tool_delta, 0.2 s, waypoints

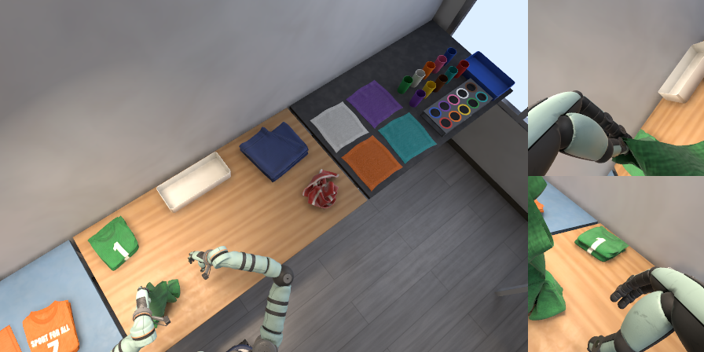R -198 1630 275, -14 94 -32, -77 10 63, 48, tips 13 10 105, 18 70 105, 3 71 105. L -370 1519 154, -11 94 32, 32 34 -88, 0, tips 11 -35 104, 18 -40 105, 3 -41 106. Base. Camera 2662, 5 92 39, 100 -5 0

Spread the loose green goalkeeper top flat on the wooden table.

R528517488503511492503t500497500i500500500m500500500 L500500500t508464478i496523486m502513492 B500500500
